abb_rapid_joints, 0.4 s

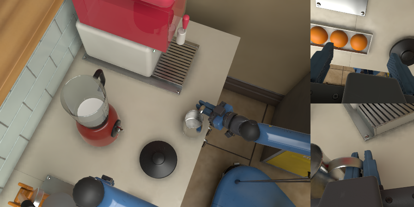R joints -5 -19 103 -48 -27 54, 501 -255 67, 88 -26 -40, -29 -96 0, 10. L joints 0 49 66 0 -115 0, 682 216 252, 0 0 -100, 0 -100 0, 94. Torso joints 820. Camera 510 218 1288, 13 -32 -94, -93 -37 0
T_ROB_R: MoveAbsJ [-4.9,-19.3,102.9,-48.3,-27.0,54.0], vmax, fine, tool0;
T_ROB_R: g_MoveTo 9.8;
T_ROB_L: MoveAbsJ [0.0,49.2,65.8,0.0,-115.1,0.1], vmax, fine, tool0;
T_ROB_L: g_MoveTo 94.0;
Set_torso [819.9];

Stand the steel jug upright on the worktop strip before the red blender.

T_ROB_R: MoveAbsJ [-4.9,-19.3,102.7,-48.3,-26.9,54.0], vmax, fine, tool0;
T_ROB_R: g_MoveTo 36.8;
T_ROB_L: MoveAbsJ [0.0,49.3,65.6,0.0,-115.0,0.1], vmax, fine, tool0;
T_ROB_L: g_MoveTo 80.0;
